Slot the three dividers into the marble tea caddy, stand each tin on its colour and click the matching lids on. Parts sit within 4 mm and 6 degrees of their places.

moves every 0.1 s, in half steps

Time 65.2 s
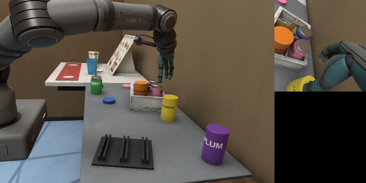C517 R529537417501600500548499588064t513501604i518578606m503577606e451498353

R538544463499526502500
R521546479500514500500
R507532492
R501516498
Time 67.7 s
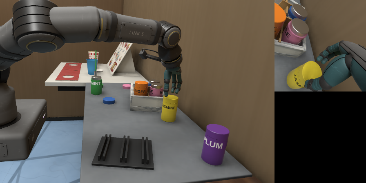C517 R534545412500600500558500581047t513507604i517564605m503569605e452501352

R495392524i500495500
R493392538i500495500
R490402555i500496500
R486414573i500496500
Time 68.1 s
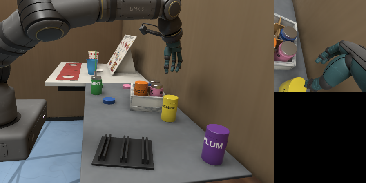C517 R532527419500600499558501581044t513507605i517559605m503569605e452495359

R481434590i500495500
R479454602
R477474610i500495500
R477490616i500495500e512502571
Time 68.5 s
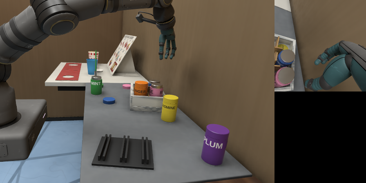C517 R529519437499600499558501581041t513507605i517553605m503569605e453492370

R476500620i500495500e512508572
R476508620i500495500e510512578
R478512615i500495500e505514579
R479518604i500495500e503516574
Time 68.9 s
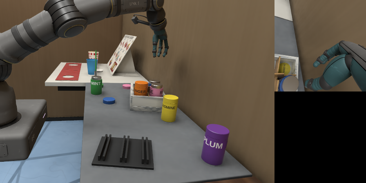C517 R525521458499600499558501581038t513507605i517547606m503569605e455493384

R485524577i500494500e503516553
R489526549t500504500i500497499m500499500
R496520520t500513499i500494497m500496500
R498510506t500506500i500498500
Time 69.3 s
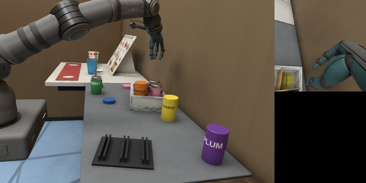C517 R523525467499600499558501581027t513514604i517541604m503567605e455496391

R500502500t500506500m500496500
Rt500505500m500496500
Rm500496500
Rt500505500m500496500
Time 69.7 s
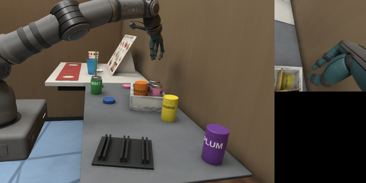C517 R523525467500600499558501581019t513520604i517540605m503562605e455496391

Rt500505500m500496500
Rt500505500m500496500
R499498496t500505500m500496500
Rt499505500m500496500
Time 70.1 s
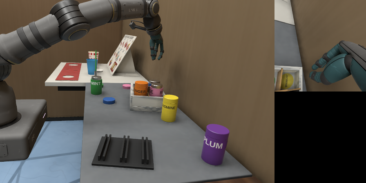C517 R523525467500600499558501581011t513525604i517540605m503557605e455496391

Rt499505500m500496500
Rt500505500m500496500
Rt500505500m500496500
Rt500505500m500496500
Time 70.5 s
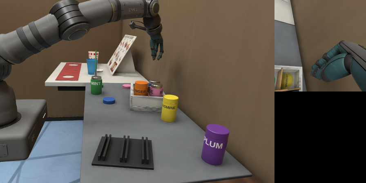C517 R523525466500600499558501581003t513531605i517541605m503552605e455496390

R501494496t500494500i500513501m500501500
R502488492t500488500i501517501m500508500
R504484480t500483500i500519500m500514500
R507488464t500481500i500521500m500514501
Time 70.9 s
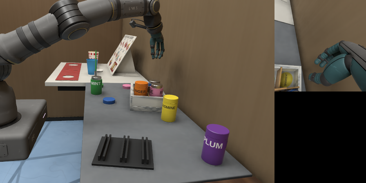C517 R523523465500600499558501581029t513518605i518559606m503562605e455495390

R510496445t500481500i500521500m500516501
R515504431t500486499i500516499m500514500
R517512424
R515518421
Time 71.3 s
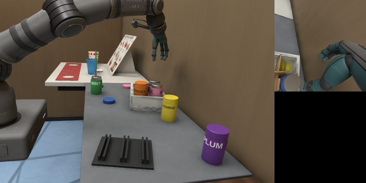C517 R525524453500600499558501581062t512502604i518577605m503577605e455493382

R516522419t500498500i500501500
R515524421e498506437
R515526421
R515528423
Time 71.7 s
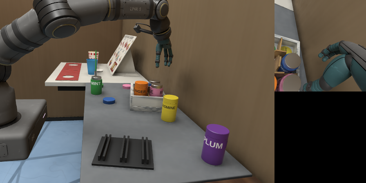C517 R528529440500600500558500581064t512501604i518578605m503578605e454494370

R515528423
R515530423
R517530422
R517532424
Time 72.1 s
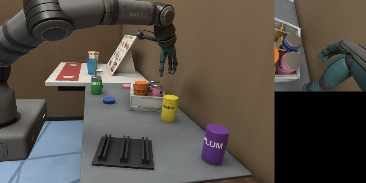C517 R531534426500600500558500581064t512501604i518578605m503578605e453495362

R514532425
R513534429
R513536437e496524463
R511536449
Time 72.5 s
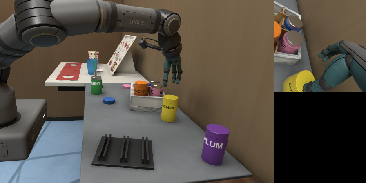C517 R533540414500600500558500581064t512501604i518578605m503578605e452498355

R506534466
R503528482
R500522494
R501512498
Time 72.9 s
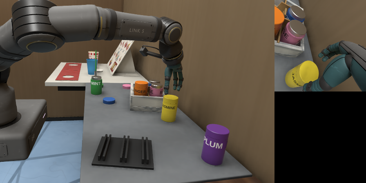C517 R534545411500600500558500581064t512501604i518578605m503578605e452501352

hold
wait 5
R499500502
hold
hold
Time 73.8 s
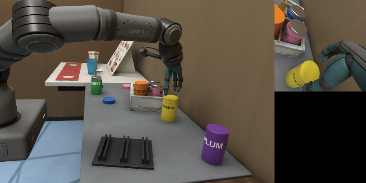C517 R534545411500600500558501581064t512501604i518578605m503578605e452501352

hold
R500510500
R500522500502500499500
R501532498
R501532498t500504500i500497500m500497500
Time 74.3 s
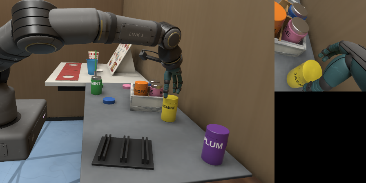C517 R534548411500600500558500581064t512501604i518578605m503578605e452502351

R501526498t500506500i500495500m500495500
R500520500t500506500m500495500
Rt500506500i500495500m500495500
Rt500505500i500495500m500495500
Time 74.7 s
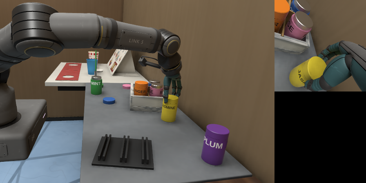C517 R534552411500600501558499581053t513507604i518573605m503572605e452503350

Rt500505500i500495500m500495500
Rt500505500i500495500m500495500
Rt500503500i500498500m500499500
R500500500t501511499i500495499m500498499
Rt501518498i500490499m500495499
Rt501520497i500488499m500494499
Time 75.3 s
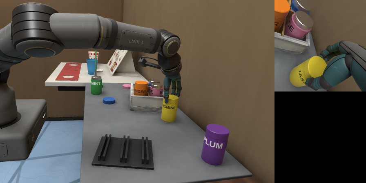C517 R534553411500600501558499581045t513511604i518569605m503569605e452503350

Rt501520497i499487499m500492499
R500496500
R500482500i499487498
R499460502
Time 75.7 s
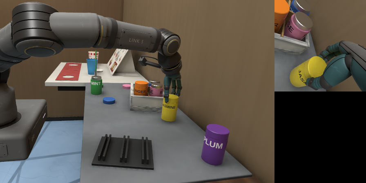C517 R534551411500600501558499581044t512511605i518568605m503568605e452503350

R500428506
R498404512
R494390525e498468533
R491390537e500470540
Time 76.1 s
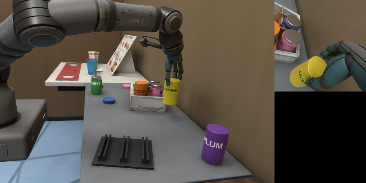C517 R533535414500600501558499581044t512511605i518568605m503568605e452498354

R488400555
R487416571
R482436588
R479454602
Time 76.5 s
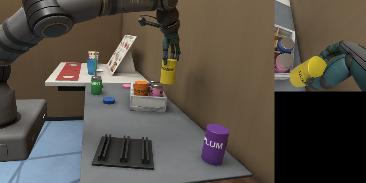C517 R531521427500600500558500581044t512511605i518568605m503568605e452493363

R477472612
R477488618
R476498622
R476506622e509512574
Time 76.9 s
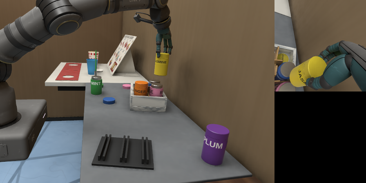C517 R527519448500600500558500581044t512511605i518568605m503568605e454492376

R475512616
R479518604
R483522578
R489526549
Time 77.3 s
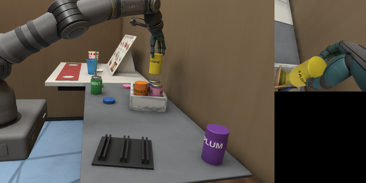C517 R523523465500600500558500581044t512511605i518568605m503568605e455495389

R496520522
hold
hold
hold
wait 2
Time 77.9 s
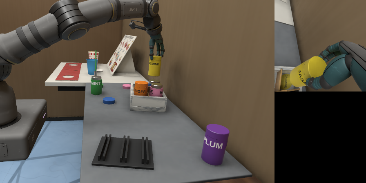C517 R523525467500600501558499581044t512511605i518568605m503568605e455495390

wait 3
R499516498
R499536498
R499568498
R501590498
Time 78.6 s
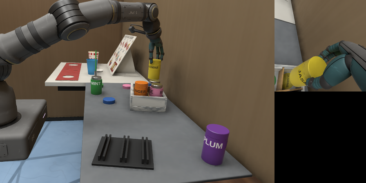C517 R523530467500600500558499581044t512511605i518568605m503568605e456496388

R498594499
R501582498t501516498i500491499m501495499e514522481
R499560498t500505500i500497500m500498500
R501538498t500499500i500501500m500501500
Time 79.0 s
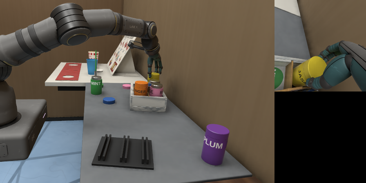C517 R523545466500600500558500581045t512510605i518568605m503569605e458499384

R498518499t500499500i500501500m500501500
R500506500t500499500i500502500m500502500
Rt500498500i500502500m500502500
Rt500495500i500505500m500505500
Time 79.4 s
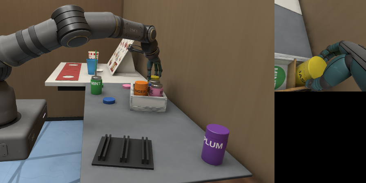C517 R522548467500600501558499581051t512508605i518571605m503571606e458500384

Ri500504500m500504500
R501496498t501497500i500502500m500502500
R501480498t501496500i500504500m500504500
R501458496500502500500
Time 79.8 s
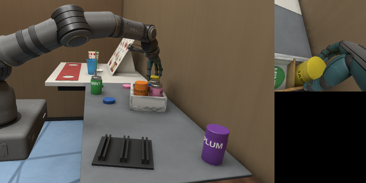C517 R523546467500600500558500581060t513503605i518576606m503576606e458499384

R503434484
R508424467500506500500
R517434436500510500500
R526456408500516500500
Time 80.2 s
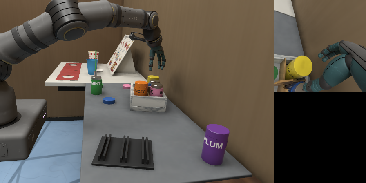C517 R524535460500600501562499579063t513501605i518577605m503578606e456495382

R530480386500520500500e486480429
R534494374500522500500
R534504372499522502500
R534508372499522502500
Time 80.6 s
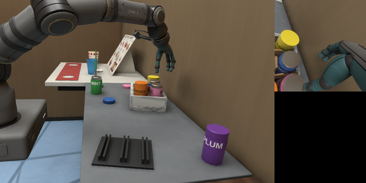C517 R530534439500600501571499570063t513501605i518577605m503578606e453492370

R534508372500522500500
R534508372500522500500
R534508372500522500500e483502447
R534508374499522502500e485508452
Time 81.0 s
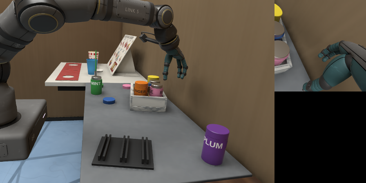C517 R536535416500600501580499560063t513501605i518577605m503578606e449491360

R534508374498522501500e486510456
R534508374498522499500e489510461
R534508372498522499500e490512465
R534508372500524500500e493516469
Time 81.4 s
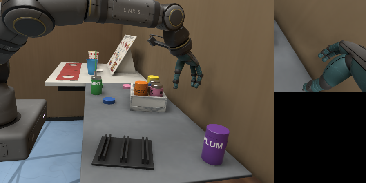C517 R542536394500600500587500549063t513501605i518577605m503578606e447493352

R534508372500524500500
R534508374500522500500
R534508374500522500500
R533512376500522500500
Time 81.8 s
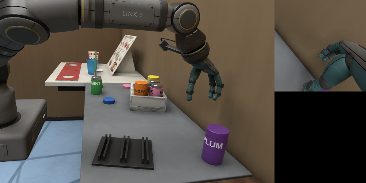C517 R548538372500600501593500536063t513501605i518577605m503578606e447496348

R531518384498518499500
R527524395498514499500
R519532429
R512536460
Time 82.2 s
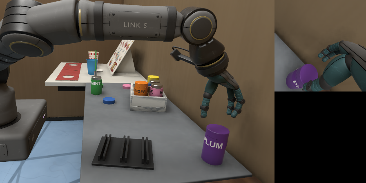C517 R552543356500600500596500529063t513501605i518577605m503578606e450502347

R505528485
hold
hold
hold
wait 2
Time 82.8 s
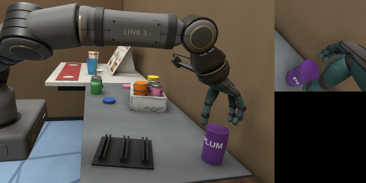C517 R553545355500600500596500529063t513501605i518577605m503578606e450504346

hold
R501498502
hold
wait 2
R499512502
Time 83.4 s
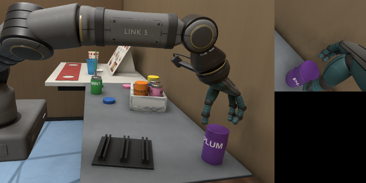C517 R553545355500600500596500529063t513501605i518577605m503578606e450504346

R499524502499500502500
R499534502
R500534500t500502500i500498500m501498500e501516490
R500528500t500504500i500496500m501495500
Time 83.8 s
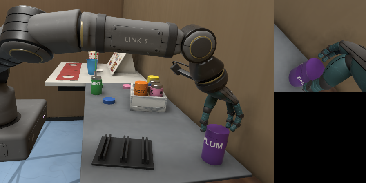C517 R553551355499600500596501529062t513502605i518576605m503577606e451505346

R500520500i500496500m500495500
R502510501t500504500i500496500m500495500
R500506500t500504500i500496500m500495500
Rt500504500i500496500m500495500
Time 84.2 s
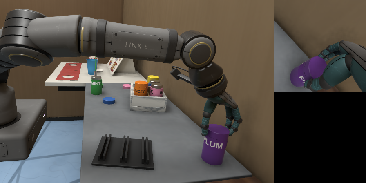C517 R553553355499600500596501529051t513507605i518571605m504570606e451507345

Rt500504500i500495500m500495500
Rt500504500i500495500m500495500
Rt499499500i500495500m500500499
Rt500503500i500498500m500499500
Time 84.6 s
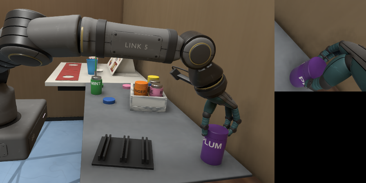C517 R553553355499600500596501529048t513507605i518567606m503568605e451507344

Rt500511499i500495499m500496499
Rt501519498i499491499m500493499
R499496502t501520497i499489498
R498478506t501521497i499487498m500491498
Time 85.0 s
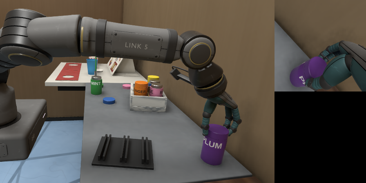C517 R553553355499600500596501529045t513510605i518567605m503567605e451507345

R493460517500498500500
R481440542500492500500
R468432572500486500500
R455434595500480500500
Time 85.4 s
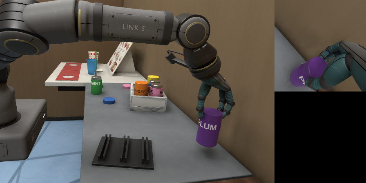C517 R549543363500600500594500534045t513509605i517566605m503567605e449501345

R448442610500476500500
R446452615500476500500e473458506
R445458621502474501500
R445464621502474501500
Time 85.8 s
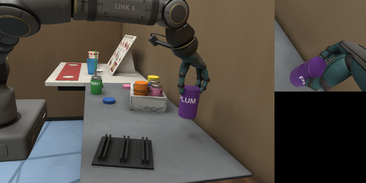C517 R540535384500600500588500548045t513509605i517566605m503567605e444493347

R443466621501474502500
R443466621499476502500
R444466623499476502500e496476526
R444466623500474500500
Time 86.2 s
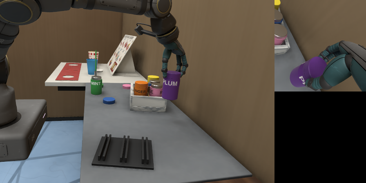C517 R530529405499600499580501560045t513509605i517566605m503567605e441487351

R444468623502474501500
R443470621502474501500
R442470622502476501500
R442472622500474500500
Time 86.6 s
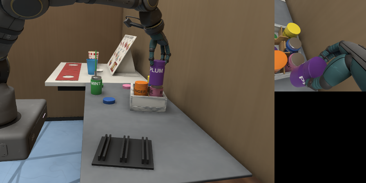C517 R520523426499600500570501572045t513509605i517566605m503567605e442484357

R444476623500476500500e517496549
R445486619500478500500
R450498610502482501500
R462514583502488501500
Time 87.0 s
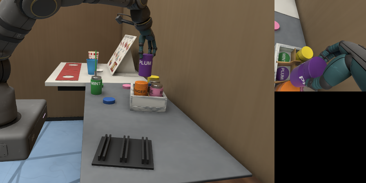C517 R510522447499600499560501580045t513509605i517566605m503567605e445483366

R476526551
R489524522500498500500
hold
hold
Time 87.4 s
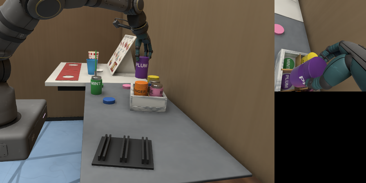C517 R508525452499600499559501581045t513509605i517566605m503567605e446483369

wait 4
R501498496
hold
hold
R501500498
hold
hold
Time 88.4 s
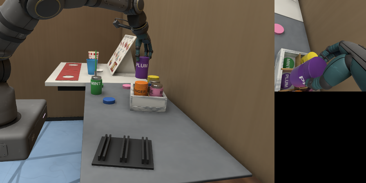C517 R508525451499600499559501581045t513509605i517566605m503567605e446483368

R500516500
R499538502
R499570502
R499592502e515518492
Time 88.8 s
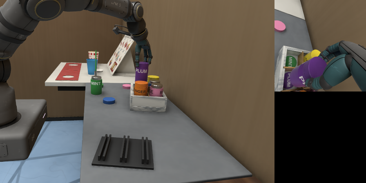C517 R508533452500600499559501581045t513509605i517566605m503567605e446484368

R498594499t500520497m501491498
R498584499t500515498i500490499m501493499
R499560498t500505500i500497500m500498500
R500540500t500499500i500501500m500501500
